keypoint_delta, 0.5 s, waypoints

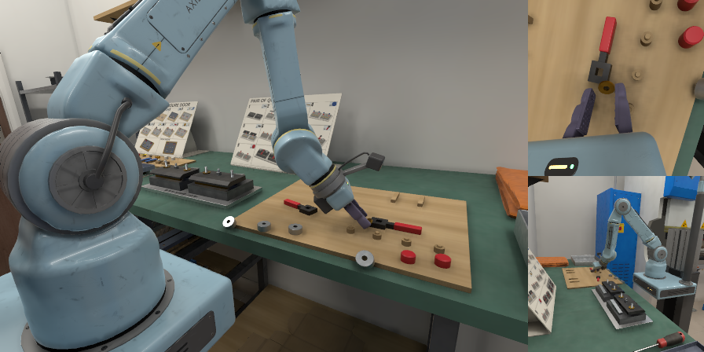R 177 239 485, 64 76 -11, -19 2 -98, 31. Base. Camera 267, -2 28 96, 100 6 0

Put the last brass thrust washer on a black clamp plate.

R504504501497500487502499512 B500501500
